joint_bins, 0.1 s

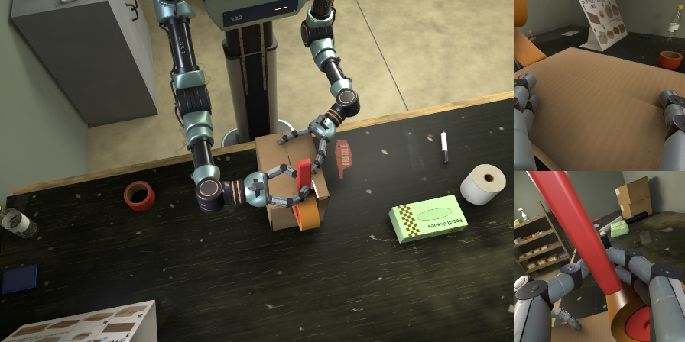R joints 42 3 56 90 -86 25, 651 -35 384, 11 99 -3, 95 -12 -30, 18, tips 0 -15 145, 12 15 146, -12 24 148. L joints -10 -4 103 70 -64 5, 469 19 208, 46 -86 -23, -89 -46 -7, 126, tips 0 75 145, 12 -74 147, -12 -74 146. Torso joints 871. Base. Camera 1082 -213 1318, -47 7 -88, 25 97 -5

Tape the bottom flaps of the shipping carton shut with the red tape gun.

127 128 129 129 129 114 5 128 128 128 128 128 128 128 128 128 128 128 128 128 128 128 255 128 128 128 128 128 128 128 128 129 128 128 128 128
